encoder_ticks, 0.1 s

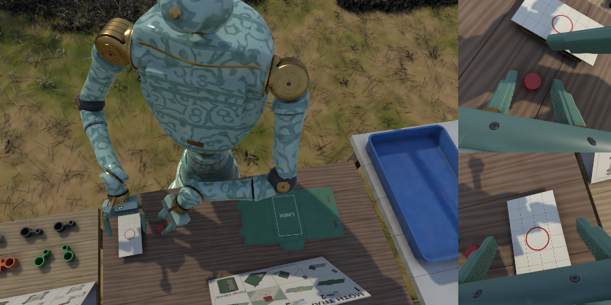R joints 9 34 -40 103 30 -55 -144, 438 -170 856, 59 27 -76, 41 -91 -1, 107. L joints 37 16 -84 90 26 -54 -126, 388 -62 843, 43 -47 -77, -74 -67 0, 46. Torso joints 449. Base. Camera 648 188 1972, -48 -7 -88, -23 97 5
2147,2430,1597,3218,2392,1425,415,107,2470,2235,1089,3072,2346,1429,615,46,449,0,0,2048

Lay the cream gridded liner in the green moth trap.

2153,2412,1587,3169,2371,1465,397,107,2469,2211,1083,3013,2331,1472,602,43,449,0,0,2048
